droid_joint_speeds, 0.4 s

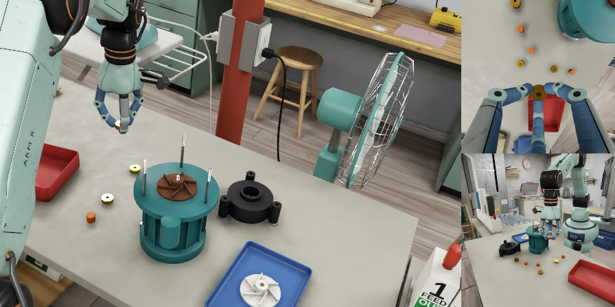R joints 3 29 79 0 62 -145, 554 -28 181, 0 -1 -100, -79 61 0, 20, tips 0 -18 146, 17 9 146, -15 9 146. Torso joints 248. Base. Camera -286 -227 733, 82 -4 -58, 4 -99 13

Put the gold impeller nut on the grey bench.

[-0.01, 0.34, 0.15, 0.00, -0.49, 0.03, 0.96, 0.000, 0.000, 0.000, 0.000, 0.000, 0.000, 0.000, 0.000, 0.000, 0.000, 0.000, 0.000, 0.000]
